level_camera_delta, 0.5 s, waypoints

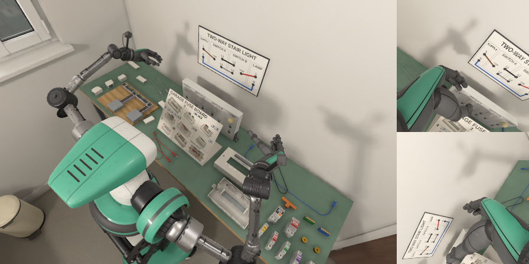R 241 589 421, -16 9 98, 92 38 11, 96, tips 15 -12 123, 21 106 124, 4 106 125, -13 107 122, -28 104 102. L -200 680 964, 86 48 -19, -10 -20 -97, 36, tips 15 -21 124, 24 -72 125, 6 -74 125, -10 -40 66, -21 -39 59. Base. Camera 1146, 2 80 59, 100 -2 0

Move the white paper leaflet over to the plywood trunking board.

R501500501 L637619444485555532504t500501500i500497500m501499500r500499501l501500501 B500500500
